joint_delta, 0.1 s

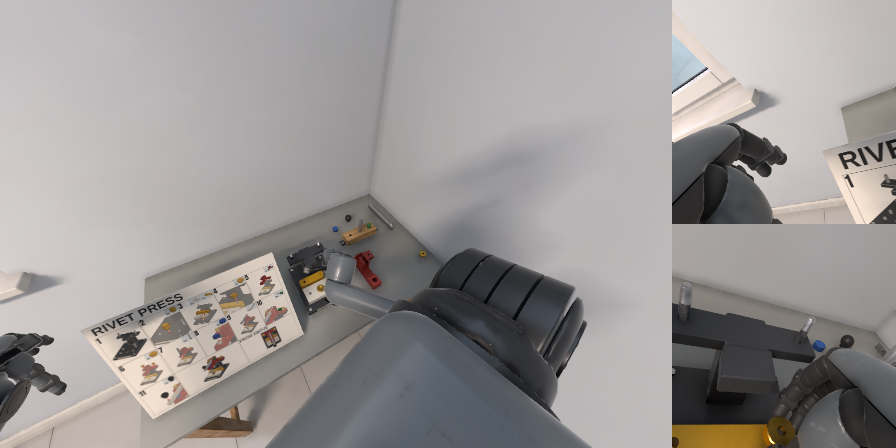R joints -19 29 -19 108 -14 -58 82, 445 -335 843, 14 13 -98, 70 -71 0, 19, tips 16 30 123, 25 67 124, 6 64 123, -13 40 60. L joints 13 51 -23 122 25 -80 53, 556 266 1057, 1 -1 -100, -98 -18 0, 96, tips 17 13 122, 29 -106 123, 6 -107 125, -18 -107 121. Torso joints 792. Base. Head -44 47. Camera 107 -57 1547, 49 -48 -73, -70 -71 0

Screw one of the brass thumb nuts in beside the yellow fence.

R546367518448373339652485t504518494i499490497m500494498r500501497 L502499499498500500500500t500500500m500500500r500500500 B500500500
